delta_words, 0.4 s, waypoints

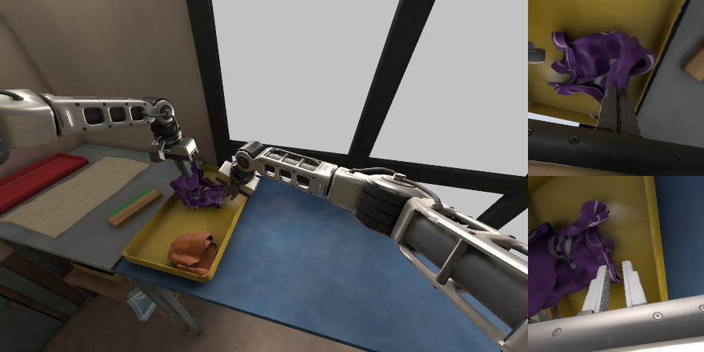R -114 428 430, -40 88 26, 86 46 -21, 18. L -248 368 469, 7 99 9, -97 4 24, 2. Base. Head 0 39. Camera 479, 0 63 78, 100 0 0

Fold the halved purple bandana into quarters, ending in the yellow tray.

R right 70 up 58 near 40 tipnear 2 tipright 6 L right 13 down 2 near 4 tipaway 2 tipleft 7 open 3 B500500500 E500500
